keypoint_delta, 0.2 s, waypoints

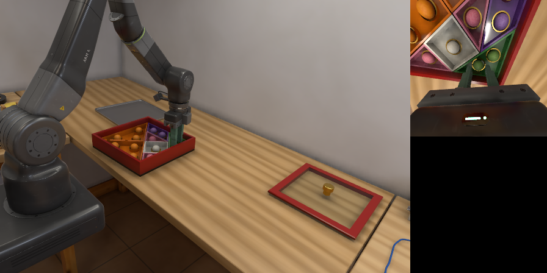R -59 488 947, 0 100 0, 41 0 91, 30. Base. Camera 538, 4 44 90, 100 -9 0

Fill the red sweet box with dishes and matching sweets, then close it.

R500434499500501501499501501 B500501500
